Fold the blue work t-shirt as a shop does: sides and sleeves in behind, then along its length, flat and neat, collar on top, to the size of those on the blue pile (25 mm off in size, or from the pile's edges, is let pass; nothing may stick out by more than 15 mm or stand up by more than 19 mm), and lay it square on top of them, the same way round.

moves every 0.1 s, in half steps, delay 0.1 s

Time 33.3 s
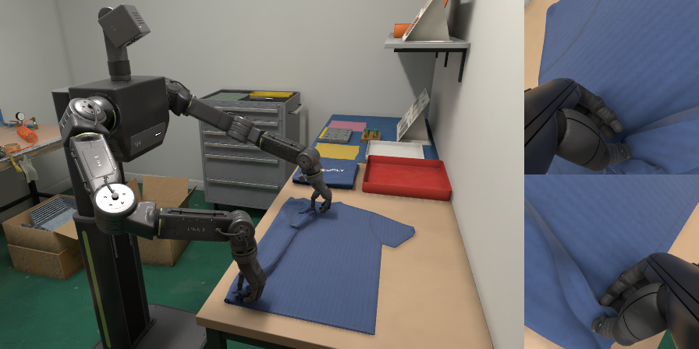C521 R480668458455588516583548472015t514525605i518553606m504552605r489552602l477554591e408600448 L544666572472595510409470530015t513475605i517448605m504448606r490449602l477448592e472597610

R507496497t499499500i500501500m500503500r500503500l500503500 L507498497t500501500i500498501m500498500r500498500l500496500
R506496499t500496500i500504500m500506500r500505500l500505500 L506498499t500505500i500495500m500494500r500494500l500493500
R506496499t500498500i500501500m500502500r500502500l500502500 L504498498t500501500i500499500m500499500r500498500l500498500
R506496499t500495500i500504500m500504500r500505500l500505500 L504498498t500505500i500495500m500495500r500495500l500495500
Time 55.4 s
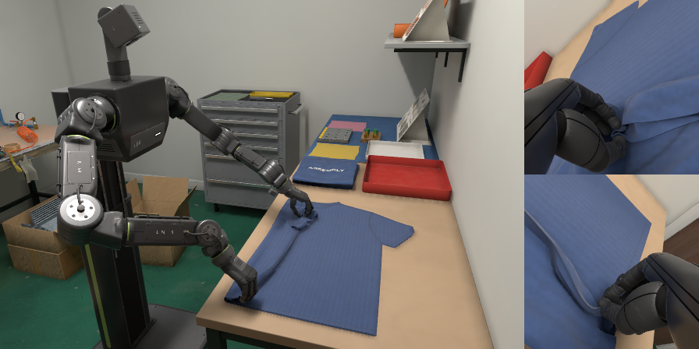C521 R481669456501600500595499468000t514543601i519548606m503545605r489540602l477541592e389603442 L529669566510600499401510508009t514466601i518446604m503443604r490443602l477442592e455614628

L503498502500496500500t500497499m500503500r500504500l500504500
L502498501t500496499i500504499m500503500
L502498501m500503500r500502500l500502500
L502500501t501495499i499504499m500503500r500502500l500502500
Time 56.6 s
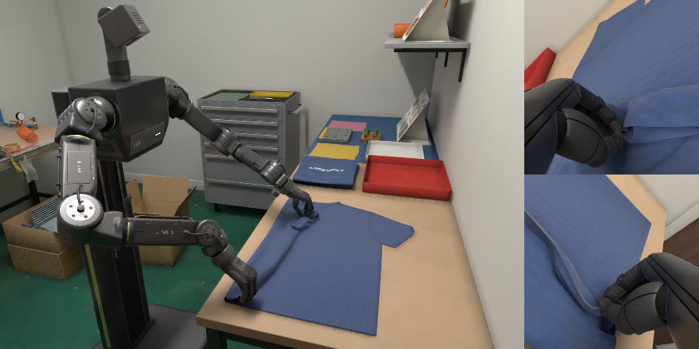C521 R481669456501600500595499468000t514543601i519548606m503545605r489540602l477541592e389603442 L531669567510600500401510505000t514462601i518450604m503451603r490453602l476451592e455614626

Li499508498m500502500r500501500
Lt501492497l500501500
hold
Lt501490496i500508497m501502499r500501500l500501500
Li500509497m501503499l501501500
Lr500501500
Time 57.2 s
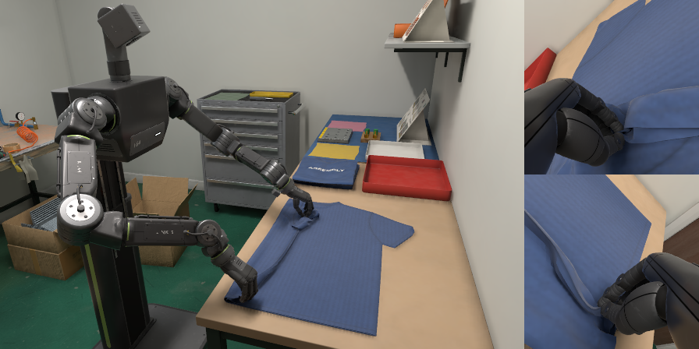C521 R481669456501600500595499468000t514543601i519548606m503545605r489540602l477541592e389603442 L531669567510600500401510505000t514463602i518451605m504452604r490455602l477453592e455614626

hold
Lr500501500l500501500
hold
L499498502
R499496502501500503500 L500494500
R500494500501500506500 L502488501
R502492501503500507500 L503482499500502500500
R503490499502500508500 L506478502500504500500
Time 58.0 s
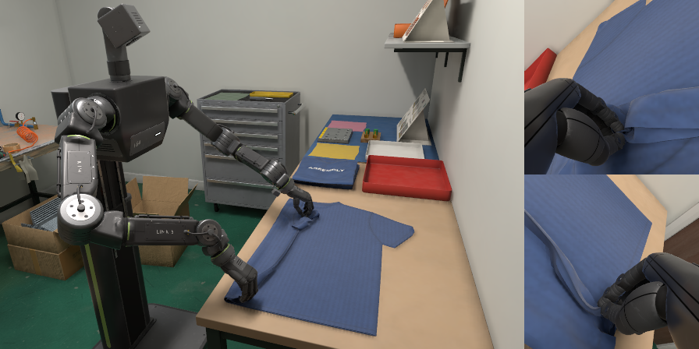C521 R481668456500600500595500468000t514543601i519548606m503545605r489540602l477541592e389603442 L531669567510600500401510505000t514463602i518451605m504453604r490456602l477454592e456614626

R504488501503500509500 L512474500500506500500
R506488499504500512500 L516474501500506500500
R508488498506500513500 L522472500500506500500
R512488496505500515500 L529474500499508502500
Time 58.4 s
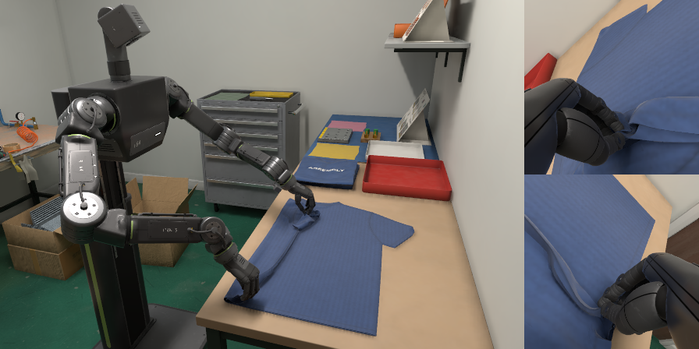C521 R482667456494600502595506468000t514543601i519548606m503545605r489540602l477541592e392602442 L533665566510600500401510508000t514463602i518451605m504453604r490456602l477454592e457613627

R513490494505500515500 L536474500499508502500e525476490
R516492494505500518500 L542478499500510500500
R518494495505500518500 L546482499500510500500
R519494493505500518500 L550488497500510500500
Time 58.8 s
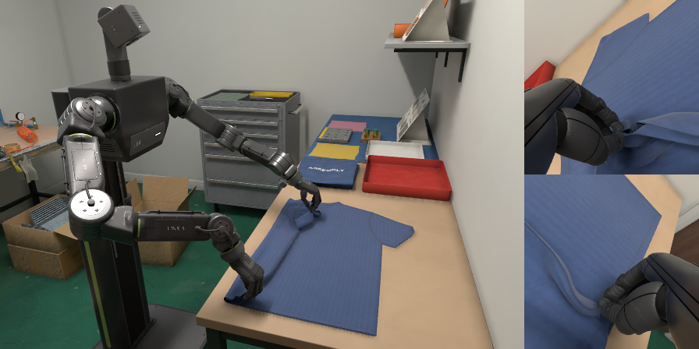C521 R484666456486599505594515469000t514543601i519548606m503545605r489540602l477541592e396600443 L538661566509600499401509512000t514463602i518451605m504453604r490456602l477454592e460609625

R519496493505500518500 L552494498500510500500
R519500493505500518500 L550498497500510500500
R518502495505500518500 L547504497500510500500
R515504495505500518500 L542510499500508500500
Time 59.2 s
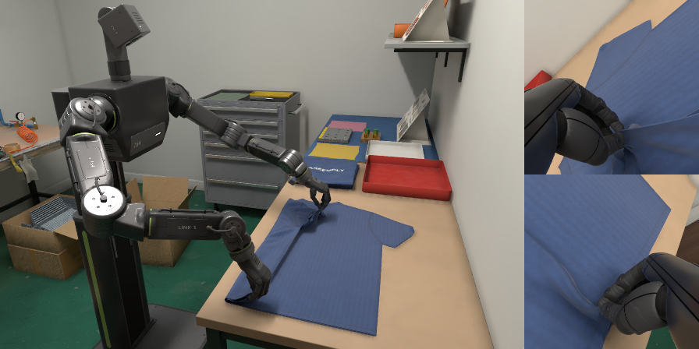C521 R487665454475597508592526469000t514543601i519548606m503545605r489540602l477541592e403600446 L547660566508600499402509518000t514463602i518451605m504453604r490456602l477454592e465606621

R515504495505500518500 L536514500500508500500
R511506498505500515500 L530516498500508500500
R508506498504500512500 L524518499500508500500
R506508499502500511500 L517520499
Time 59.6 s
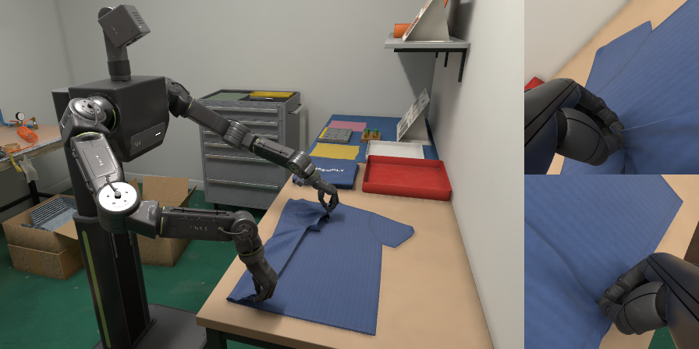C521 R489666454466593511588536471000t514543601i519548606m503545605r489540602l477541592e410599449 L554662565508600498403508523000t514463602i518451605m504453604r490456602l477454592e467604615

R506506499503500509500 L511520502498506499500
R503506499502500508500 L506518502
R500506500501500506500 L503514502
L500510500
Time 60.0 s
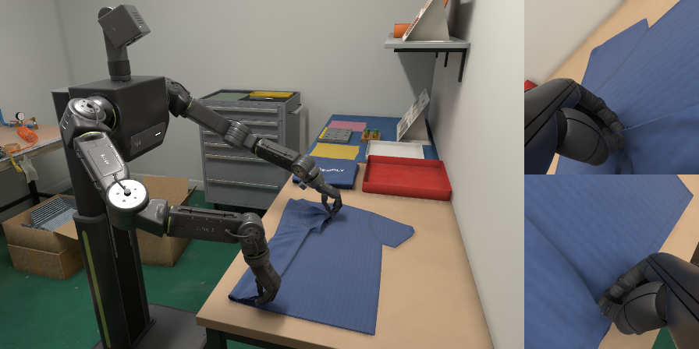C521 R490668453460591513586542471000t514543601i519548606m503545605r489540602l477541592e414599452 L557666565508600498404508526000t514463602i518451605m504453604r490456602l477454592e469603610

hold
hold
R497498501500500500500
hold
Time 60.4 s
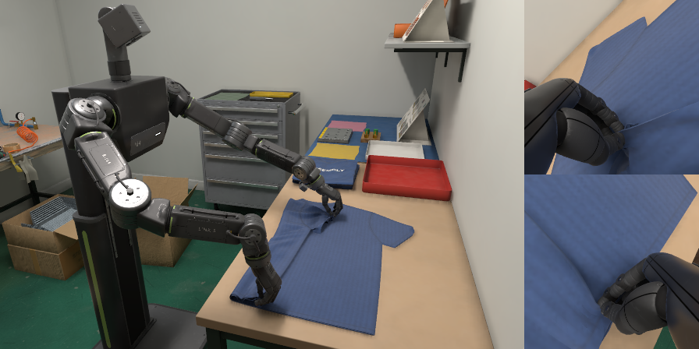C521 R490668453459590513586543471000t514543601i519548606m503545605r489540602l477541592e415599453 L557667565508600497404508526000t514462602i518451605m504453604r490456602l477454592e469603609

hold
hold
hold
L496498502
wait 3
R498494503 L486484493502502501500
R496488502 L476470486
R493482503499500497500 L467456481
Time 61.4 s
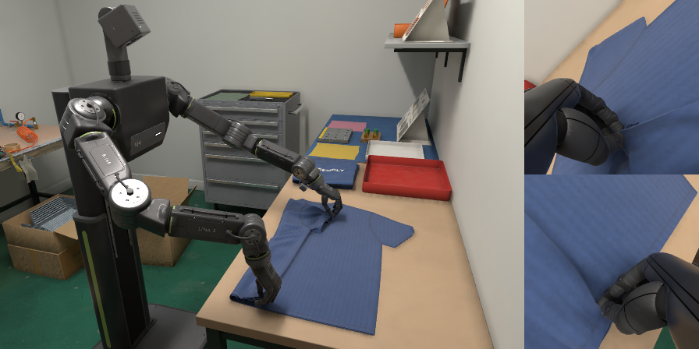C521 R490668453459590513586543471000t514543601i519548606m503545605r489540602l477541592e415599453 L556667565507600498404508527000t514462602i518451605m504453604r490456602l477454592e469603609

R491478503 L463452483
R488478504498500496500 L459448485501502503500
R488476504498500496500 L459448490e499492538
R487476506499500494500 L458444491
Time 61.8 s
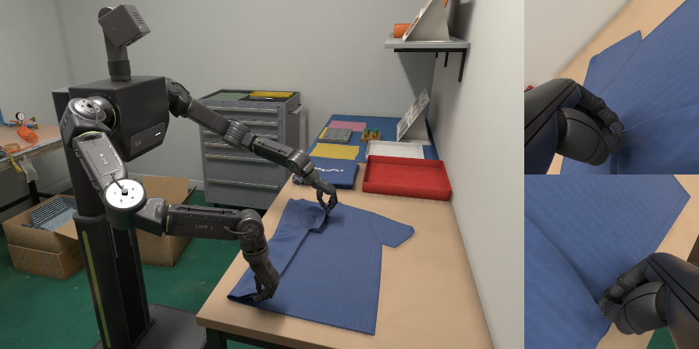C521 R489665454461591513586541471000t514543601i519548606m503545605r489540602l477541592e413598451 L550659562507600498404507528000t514462602i518451605m504453604r490456602l477454592e467604616

R485476505499500494500 L456442498499502502500
R484474506499500494500 L453438503501504503500
R480470506497500493500 L450432508
R477466509498500492500e473486475 L446426510501504503500
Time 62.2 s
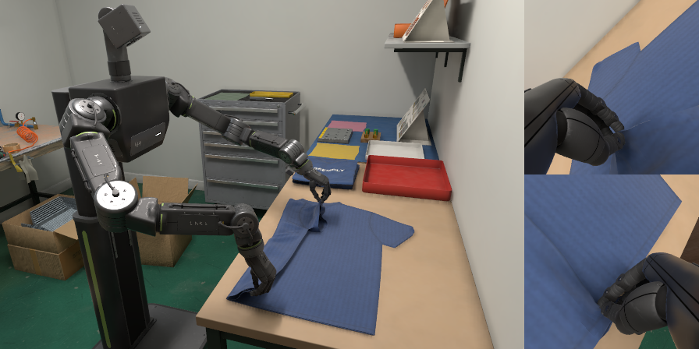C521 R487661454464592512588538471000t514543601i519548606m503545605r489540602l477541592e409598448 L543649561506600498404506529000t514462602i518451605m504453604r490456602l477454592e467603623

R473466508498500492500 L441422514
R470466509498500492500 L439422517499504502500
R469468511498500492500 L436426518
R468470512498500492500 L435436519
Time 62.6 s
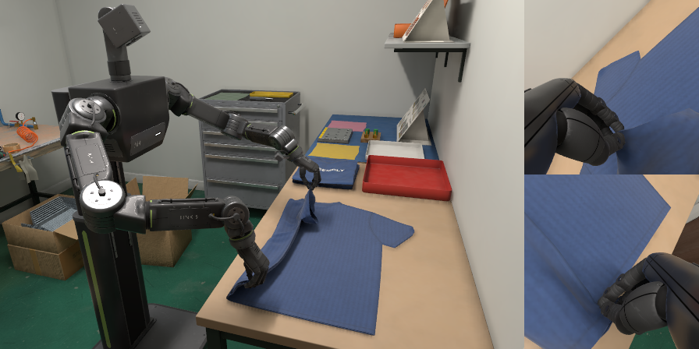C521 R483656456468594511589533470000t514543601i519548606m503545605r489540602l477541592e404595443 L534637563506600498405506530000t514462602i518451605m504453604r490456602l477454592e465600632

R466476511497500491500 L434446521502502501500
R465480510497500491500 L430458523e487476549
R463482512497500491500 L423468526e486466553
R462484514498500492500 L416474529e484458561
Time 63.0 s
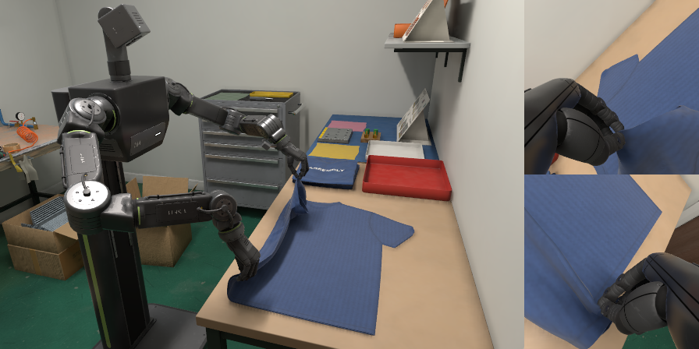C521 R478652457474596509591528470000t514543601i519548606m503545605r489540602l477541592e397594440 L523629567506600499405506531000t514462602i518451605m504453604r490456602l477454592e463597640

R460486514498500492500 L411478530e481452562
R461488512498500492500 L411482530e478460555
R462490514497500493500 L418484527e477468550
R469490511497500493500 L431488524
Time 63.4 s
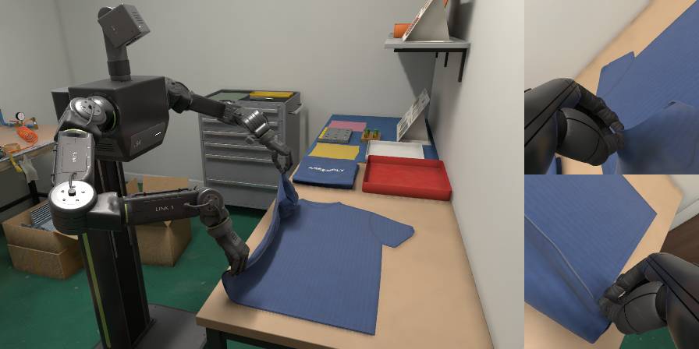C521 R472650459478597507592523469000t514543601i519548606m503544605r489540602l477541592e390593437 L509625571506600499405506531000t514462602i518451605m504453604r490456602l477454592e459590650

R476494508 L447490518
R488496504499500497500 L472494510
R497498501 L494498501499500502500
R508502498502500501500 L519504493
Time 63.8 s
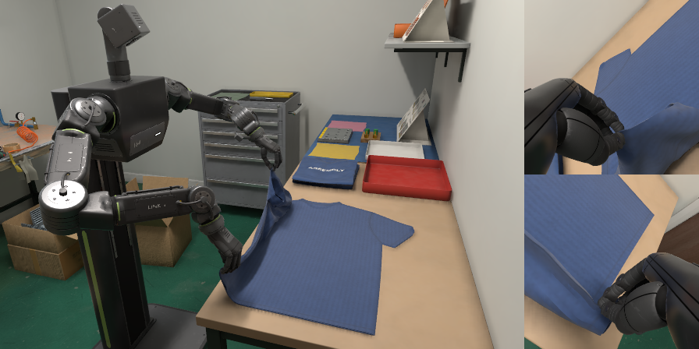C521 R469649460481598506593520469000t514543601i519548606m503544605r489540602l477541592e386592435 L502624574505600499405506531000t514462602i518451605m504453604r490456602l477454592e456587655

R517504497502500504500 L540506486
R524506492501500506500 L558510481
R529506488502500508500 L570512477
R534508489502500508500 L577514474
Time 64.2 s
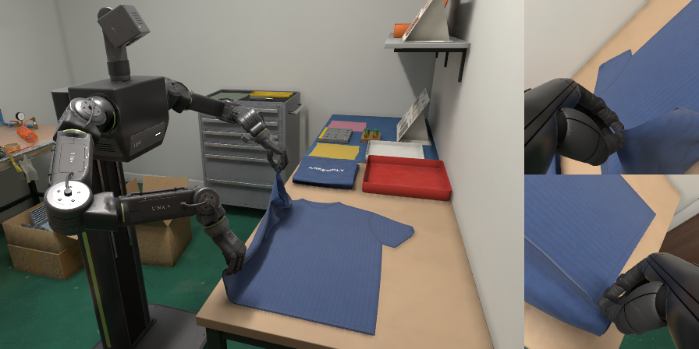C521 R472650460478597507592523469000t514543601i519548606m503544605r489540602l477541592e389592436 L508625572504600498405505531000t514462602i518451605m504453604r490456602l477454592e458588652

R534510489502500508500 L580518473
R534510489502500508500 L577520474
R531512489502500508500 L573522476
R530512491503500507500 L568526477
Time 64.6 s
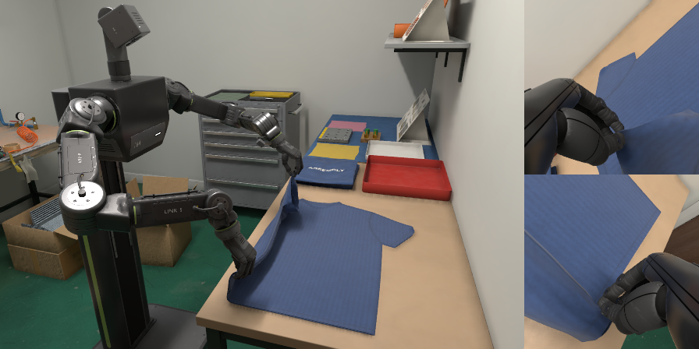C521 R478652457473596509591528470000t514543601i519548606m503544605r489540602l477541592e395594439 L521628567504600498405504531000t514462602i518451605m504453604r490456602l477454592e463591644

R529514493503500507500 L566532476
R527518492503500507500 L565542478
R528520490502500508500 L565550478
R527522492502500508500 L562556479
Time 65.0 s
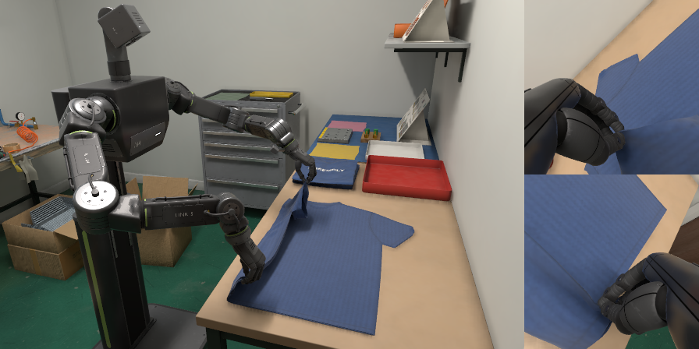C521 R483654456469594511590533470000t514543601i519548606m503544605r489540602l477541592e401595442 L533634563504600498405504531000t514462602i518451605m504453604r490456602l477454592e466594636

R524524492502500508500 L558560481499500497500
R522524493503500507500 L550560482
R519522493503500507500 L543560485
R516522494501500506500 L534556489
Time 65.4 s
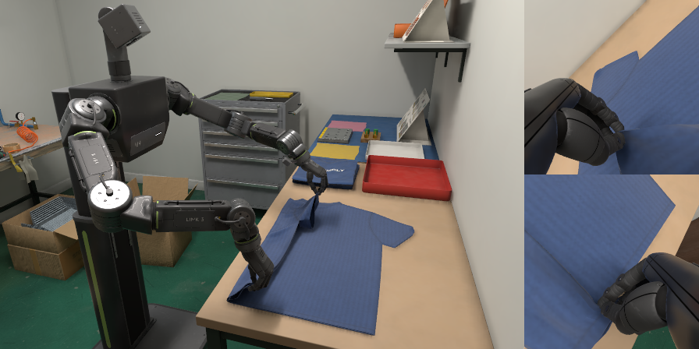C521 R487659455464593512588538471000t514543601i519548606m503545605r489540602l477541592e407596446 L542644560504600498405505532000t514462602i518451605m504453604r490456602l477454592e469597627

R514520497501500506500 L527554492499500497500
R512520496 L523550494
R511520498501500503500 L520548494499500497500
R511520498501500503500 L519546493499500497500
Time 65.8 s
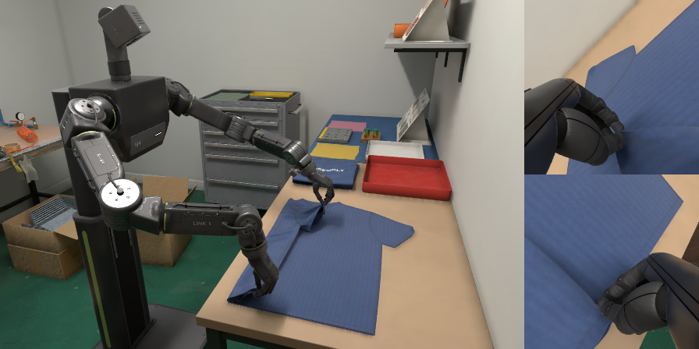C521 R489662454462591513587541471000t514543601i519548606m503545605r489540602l477541592e411597449 L548653558505600498405505532000t514462602i518451605m504453604r490456602l477454592e469600620

R509518497499500504500 L516546494
R509518497 L513546494499500497500
R507516497501500503500 L511546495499500497500
R506518499 L507544497
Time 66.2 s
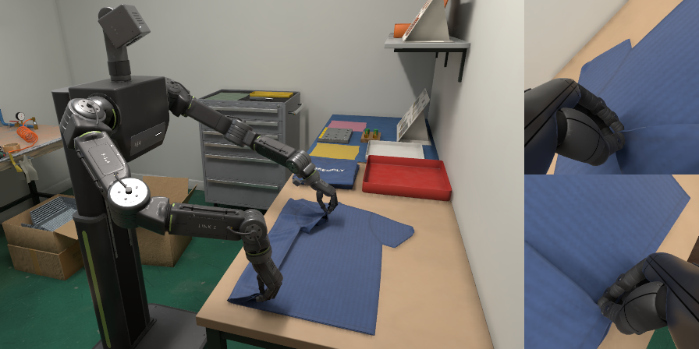C521 R491666453460591513586542471000t514544601i519548606m503545605r489540602l477541592e415598452 L551661557506600498405506532000t514462602i518451605m504453604r490456602l477454592e469602614

R503516499 L504540501499500497500
L500528500
L499514502
hold
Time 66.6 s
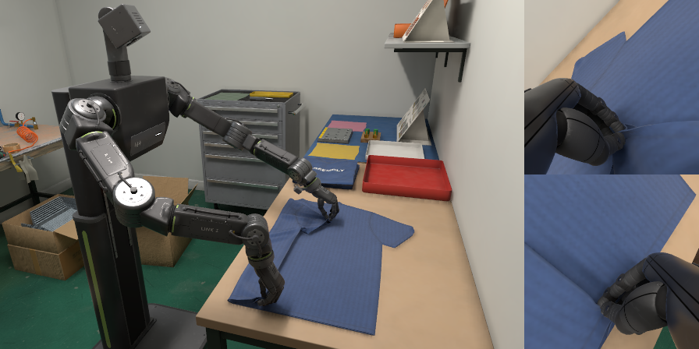C521 R492668453459590514586543472000t514544601i519548607m503545605r489540602l477541592e417599455 L552667557507600497405507532000t514462602i518451605m504453604r490456602l477454592e469603609

hold
hold
R499500502499500502500
hold
hold
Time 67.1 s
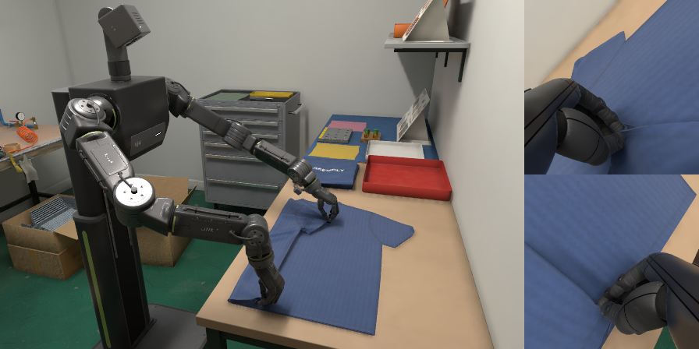C521 R492668453459590514585543471000t514544601i519548607m503545605r489540602l477541592e417599455 L552667557507600497405508532000t514462602i518451605m504453604r490456602l477454592e469603609

R497498501500500500500
hold
hold
hold
hold
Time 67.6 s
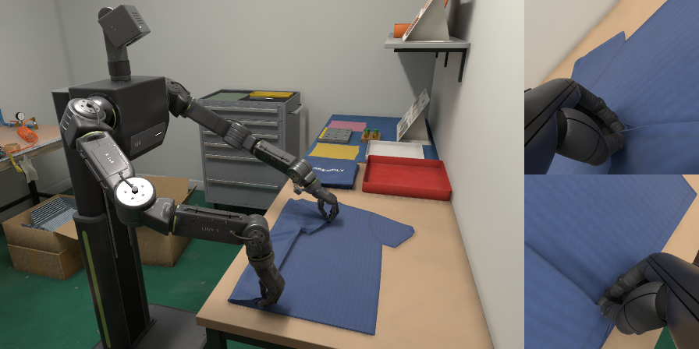C521 R492668453459590514585544471000t514544601i519548607m503545605r489540602l477541592e417599455 L552667557507600497405508532000t514462602i518451605m504453604r490456602l477454592e469603609

hold
R499496502t502518489i498481491m501493496r500501500l500501500 L499498502t500492497i499508497m500502500
R500496500t500503498i498491496m501499499r500506500l499505500 L500498500t500496499i499506498m500501500r500498500l500498500
R500496500499500497500t499491503i500497498m501502500r500507500l500507500 L503498499499500497500t499504501i500501499m500498500r500495500l500495500
R503496499t500482504i501504499m501508501r500511500l500512500 L503498499t499511502i500497500m500495501r500493500l500493500
R503494499499500497500t499484504i500499499m501504501r500505500l500505500 L503498499t499510502i500498500m499496501r500494500
R503494499499500497500t500483502i500505499m501508500r500508500l499508500 L504498501t500511502i500494501m499494501r500493500l500494500
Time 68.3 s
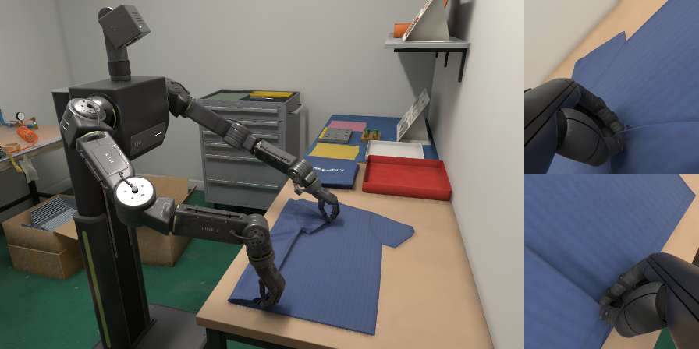C521 R493668452459590514586543471000t513536603i518549606m503548605r489547602l476548592e417599455 L553668557508600497406508532003t513466603i517451605m504451604r490452602l477450592e469603608

R503494499498500496500t500495501i500502500m500502500r500503500l501503500 L504498501t500505501i500497500m500497500r500496500
R504494498498500496500t500496500i500506500m500505500r500506500l501506500 L507498500499500497500t500505500i500496500m500496500r500496500l500495500
R506494499499500494500t500500499i500503500m500502500r500503500l501503500 L506496499t500501500i500499500m500499500l500498500
R508492498499500494500t500498500i500504500m500504500r500504500l500504500 L507496500499500497500t500503500i500497500m500497500r500497500l500497500
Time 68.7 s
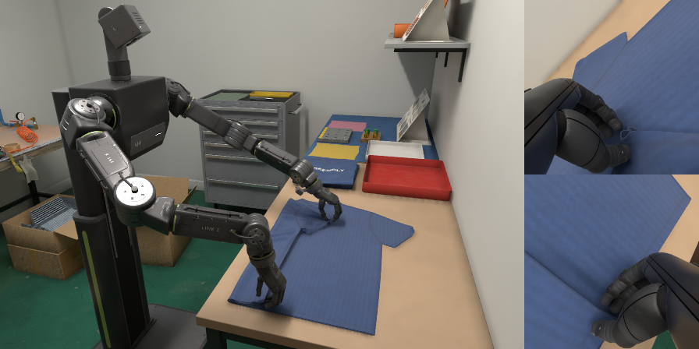C521 R494667452461591513586541471017t513523605i518553605m504554605r489554602l477555592e417598455 L554668557508600497406509532017t513476605i517446605m503446605r490445602l477444592e469603607

R508492498498500492500t500499500i500502500m500502500 L507496500499500497500
R511490498496500488500t500498500i500502500m500502500r500502500l500503500 L510494499499500494500t500503500i500497500m500497500r500498500l500497500
R512490496494500484500t500498500i500502500m500502500r500502500 L512490500497500493500r500498500
R515488495493500481500 L512486500497500493500
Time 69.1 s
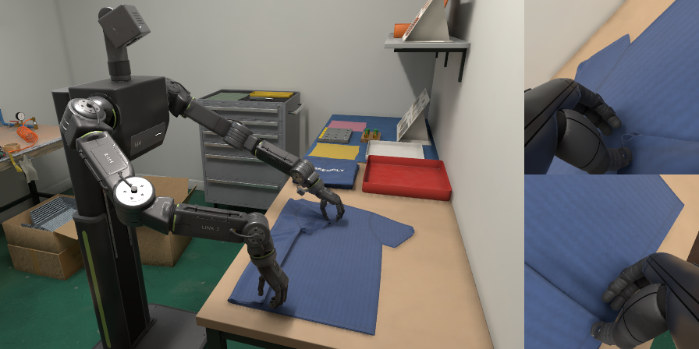C521 R496667452465593512588537471022t513522605i518557605m504557605r489558602l477559592e417598454 L556667556510599497406511532023t513479605i517443605m503443605r490442602l477441592e469602605

R515486495494500480500l500501500e491496489 L512484500497500493500
R516482494493500478500 L509480504
R518476495493500478500 L507476504
R518468495493500478500 L504468505
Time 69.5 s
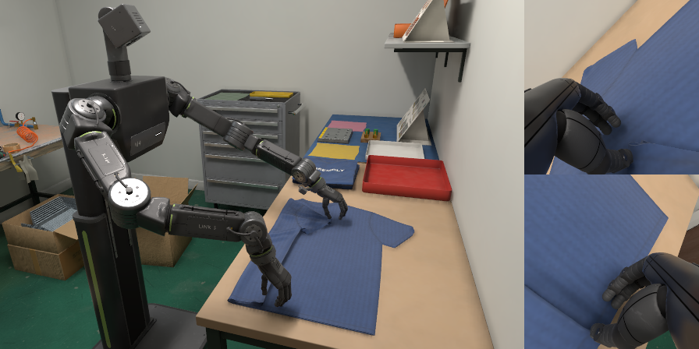C521 R499665450475596508592526469026t513520605i518559605m504559605r489559602l477561592e415598452 L558665556514599495406514532025t513480605i517442605m503442605r490441602l477440592e470602605

R518462495494500480500 L503460507
R517452497493500478500 L502450508
R518446495493500478500 L502444508
R516438494493500478500 L501438510
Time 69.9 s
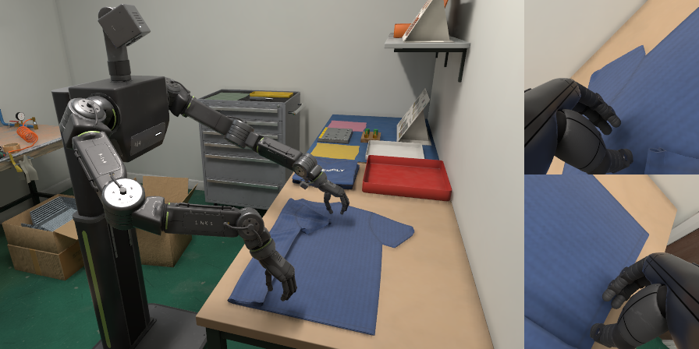C521 R503659449487599504594514469026t513520605i518559605m504559605r489559602l477561592e412597450 L559660557514599495406515532025t513480605i517442605m503442605r490441602l477440592e471600608

R516438494493500478500 L499436509
R511454498495500482500 L500452507
R506474499 L498472503
R500490500
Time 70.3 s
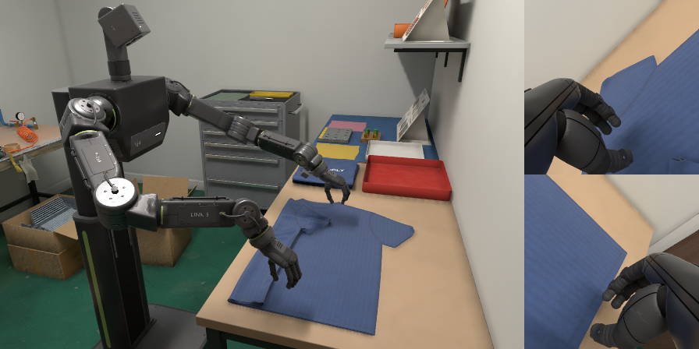C521 R506650448499600500595502468026t513520605i518559605m504559605r489559602l477561592e409595447 L560650558514599495406515532025t513480605i517442605m503442605r490441602l477440592e472598612

R500496500500500500500
R499498502
hold
B502500500
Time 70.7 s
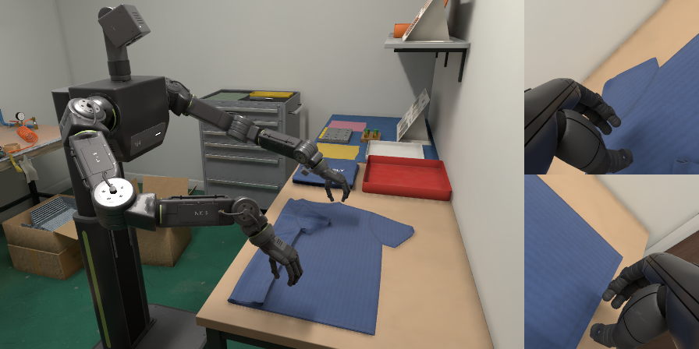C521 R506649448500600500595500468026t513520605i518559605m504559605r489559602l477561592e409595446 L560649558514599495406515532025t513480605i517442605m503442605r490441602l477440592e472597613

B507501500
B515502500
B524504500
B532505500
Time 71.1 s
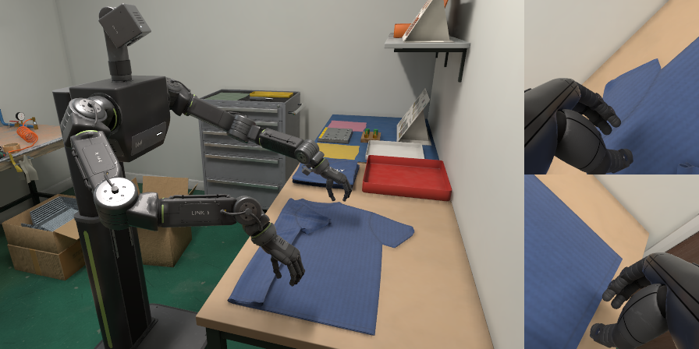C521 R508648448500600500595500468026t513520605i518559605m504559605r489559602l477561592e412595446 L562648558514599495406515532025t513480605i517442605m503442605r490441602l477440592e475597612

B538506500
B544506500
B548507500
B552508500
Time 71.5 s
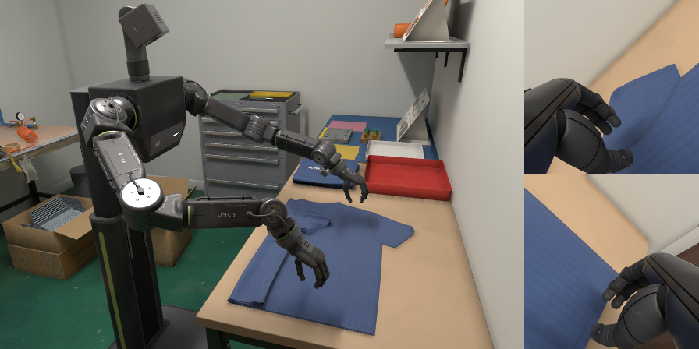C521 R525649445500600500595500468026t513520605i518559605m504559605r489559602l477561592e428595444 L578649555514599495406515532025t513480605i517442605m503442605r490441602l477440592e490597609

B553508500
B554508500
B553508500
B552508500
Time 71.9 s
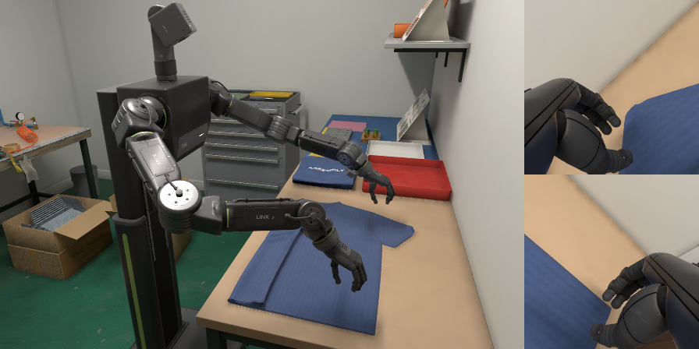C521 R547649441500600500595500468026t513520605i518559605m504559605r489559602l477561592e449595440 L600649552514599495406515532025t513480605i517442605m503442605r490441602l477440592e512597606

B548507500
B544506500
B538505499
B531505499
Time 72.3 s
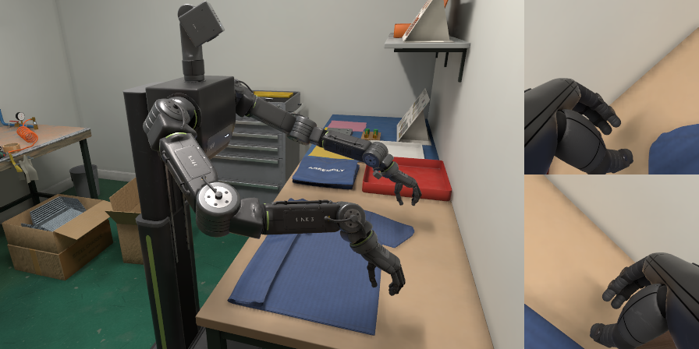C521 R567649438500600500595500468026t513520605i518559605m504559605r489559602l477561592e470595436 L621649548514599495406515532025t513480605i517442605m503442605r490441602l477440592e532597603

B523504500
B516503500
hold
hold
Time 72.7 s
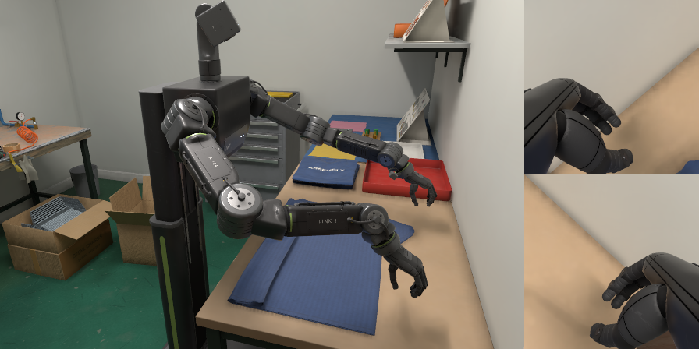C521 R578649436500600500595500468026t513520605i518559605m504559605r489559602l477561592e480595434 L631649546514599495406515532025t513480605i517442605m503442605r490441602l477440592e543597601

hold
hold
hold
hold
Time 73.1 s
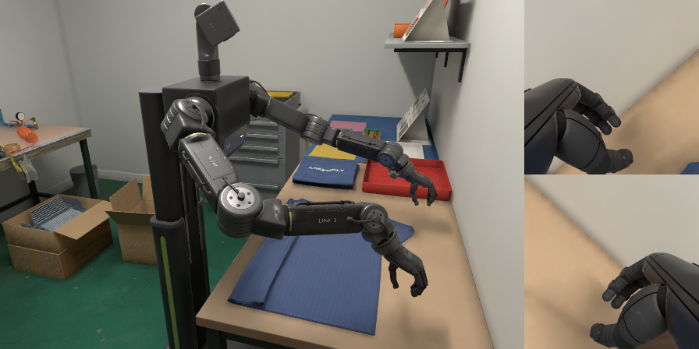C521 R577649436500600500595500468026t513520605i518559605m504559605r489559602l477561592e480595434 L631649546514599495406515532025t513480605i517442605m503442605r490441602l477440592e543597601

hold
hold
hold
R487506498 L493506500501500503500t500501500i500499500m500499500l500499500
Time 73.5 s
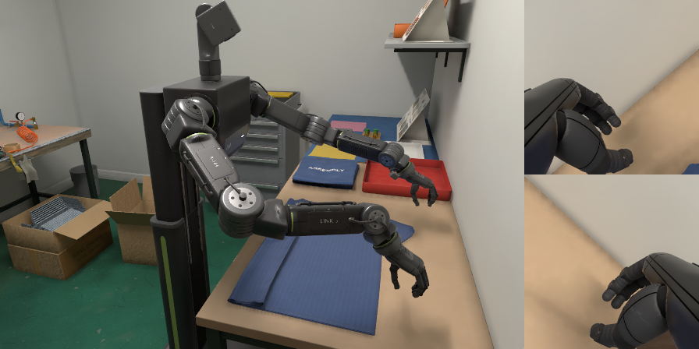C521 R578649436500600500595500468026t513520605i518559605m504559605r489559602l477561592e480595434 L631649546514599495406515532025t513480605i517442605m503442605r490441602l477440592e543597600

R479516496t500499500i500501500 L488516500501500506500r500499500
R467528492501500503500 L485526497502500508500l500499500
R459534490m500501500r500501500l500501500 L482532498503500509500t500502500i500499500m500499500r500498500l500498500
R451538487501500503500 L479538498505500511500i500499500m500499500r500499500
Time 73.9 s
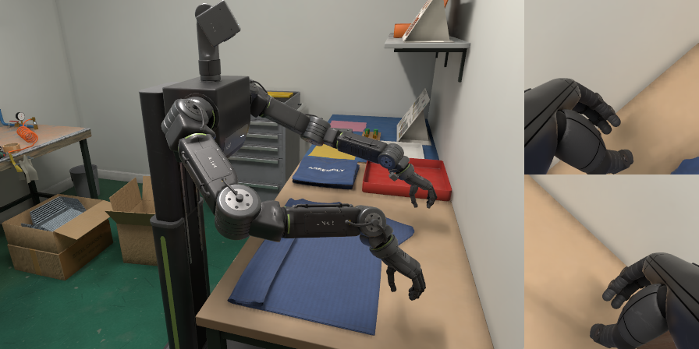C521 R575651435500600500595500468027t512520605i518559605m504559605r489559602l477561592e478596433 L630651546511599496406512532027t512480604i517441605m503441605r490440602l477439592e543598600

R448540488501500503500t500499500l500501500 L477542499504500512500i500498500m500498500r500499500
R446544488502500504500 L475544498504500512500
R447544486i500501500m500501500r500501500l500501500 L475544498506500513500t500501500r500499500l500499500
R448542488 L477542499506500513500
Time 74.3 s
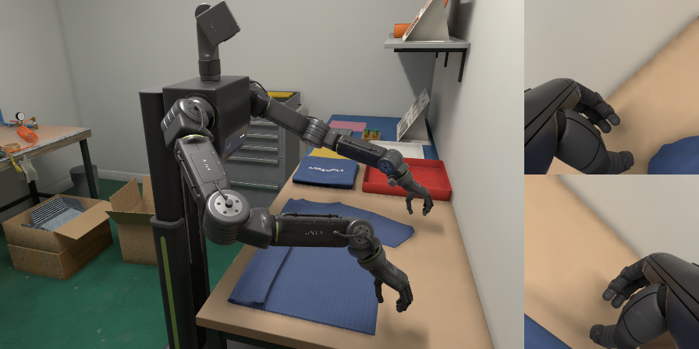C521 R567658433498600500595502468028t512519605i518560605m504560605r489560602l477562592e472598431 L627658545505600498405505532030t512482604i518439605m503439605r490439602l477437592e543599597

R451540487501500503500t500499500 L478538497504498512500t500501500i500499500m500499500r500499500l500499500
R456536490 L481534500502498511500r500499500
R464528493501500503500 L484528499502500508500
R476518496 L487518501
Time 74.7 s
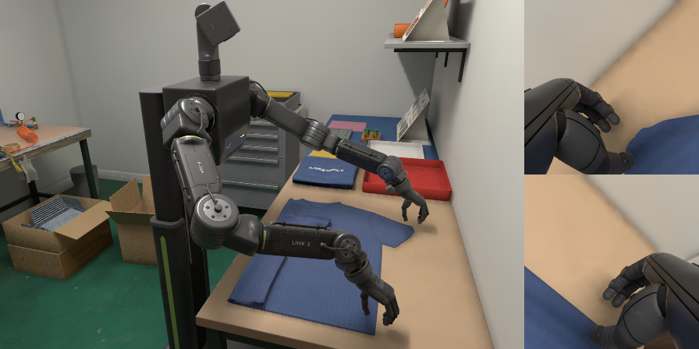C521 R559665430497600501595504468029t512518605i518560605m504561605r489561602l477562592e466599430 L623665545498600500405498532032t512483604i518438605m503438605r489438602l477436592e542601593

hold
L494500501502500501500
hold
R497498501
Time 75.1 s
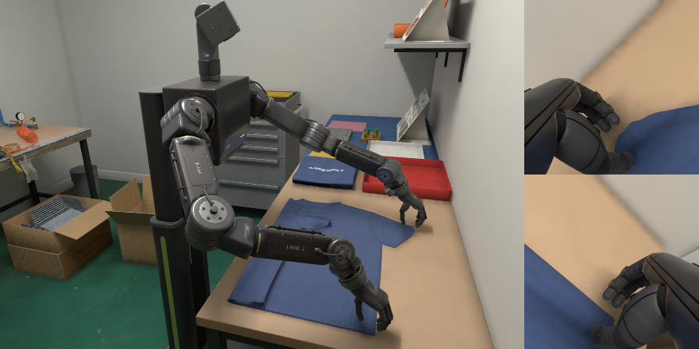C521 R557667430496600501595504468030t512518605i518560605m504561605r489561602l477562592e464600429 L622667545496600501405495532032t512483604i518438605m503438605r489438602l477436592e542601592

hold
R497502501 L499500502
R499508502 L499506502
R498514503 L497512501
